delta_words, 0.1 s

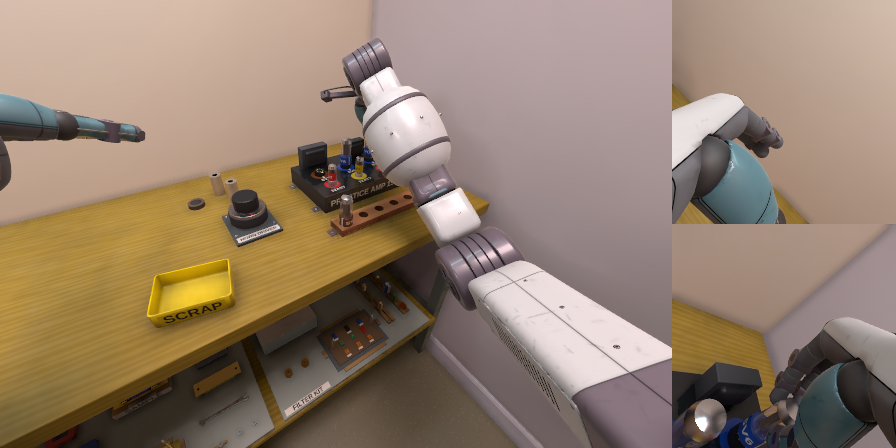R 103 282 794, 24 95 19, 5 -21 98, 19, tips 21 37 153, 34 77 154, 9 76 154. L -331 118 356, 17 34 92, 98 5 -20, 119, tips 21 13 152, 30 -130 154, 6 -130 154. Base. Head -14 38. Camera 416, 0 61 79, 100 0 0

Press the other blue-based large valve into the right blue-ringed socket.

R left 1 down 3 away 2 tipaway 0 close 15t503526491i498486495m499490496 L right 0 B500500500
